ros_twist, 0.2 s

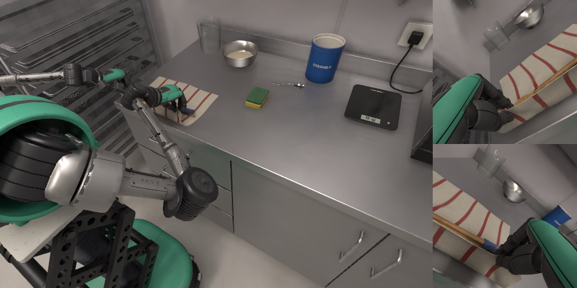R 469 -68 316, 27 -1 -96, 96 0 27, 0, tips 15 39 126, 22 50 125, 4 51 127, -13 47 122, -27 49 109. L 452 160 317, 26 1 -97, -97 0 -26, 0, tips 15 -40 125, 23 -52 126, 4 -52 126, -12 -47 121, -27 -49 109. Base. Camera -8 -597 885, 53 40 -75, 54 -84 -7

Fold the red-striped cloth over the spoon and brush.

right_twist: {linear: {x: 0.134, y: 0.002, z: -0.004}, angular: {x: 0.00, y: 0.68, z: 0.00}}
right_gripper: {position: 0.000}
right_thumb: {thumb_x: 0.000, thumb_y: 0.000, thumb_z: 0.000}
right_index: {index_x: 0.000, index_y: 0.000, index_z: 0.000}
right_middle: {middle_x: 0.000, middle_y: 0.000, middle_z: 0.000}
right_ring: {ring_x: 0.000, ring_y: 0.000, ring_z: 0.000}
right_little: {little_x: 0.000, little_y: 0.000, little_z: 0.000}
left_twist: {linear: {x: 0.127, y: -0.001, z: -0.003}, angular: {x: 0.01, y: 0.66, z: 0.00}}
left_gripper: {position: 0.000}
left_thumb: {thumb_x: 0.000, thumb_y: 0.000, thumb_z: 0.000}
left_index: {index_x: 0.000, index_y: 0.000, index_z: 0.000}
left_middle: {middle_x: 0.000, middle_y: 0.000, middle_z: 0.000}
left_ring: {ring_x: 0.000, ring_y: 0.000, ring_z: 0.000}
left_little: {little_x: 0.000, little_y: 0.000, little_z: 0.000}
cmd_vel: {linear: {x: 0.000, y: 0.000}, angular: {z: 0.00}}
